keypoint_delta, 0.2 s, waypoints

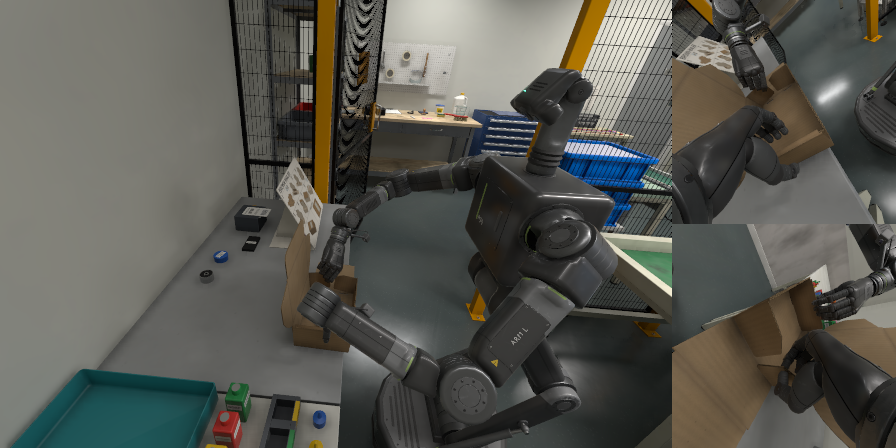R -5 673 798, -47 88 -6, 12 0 -99, 0, tips 18 36 106, 19 50 108, 7 45 63, -10 43 56, -22 42 51. L 12 640 559, 0 100 3, -7 3 -100, 49, tips 15 -15 125, 21 -79 125, 4 -79 125, -12 -80 122, -28 -82 109. Base. Camera 1523, 3 49 87, 100 -5 0

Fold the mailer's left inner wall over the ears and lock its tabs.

R500500500499500505500500496t503514493i503486489m500499501r500500500l501499501 L502489466502507528500488535t500500500i500500500m500500500r500500500l500499500 B500500500
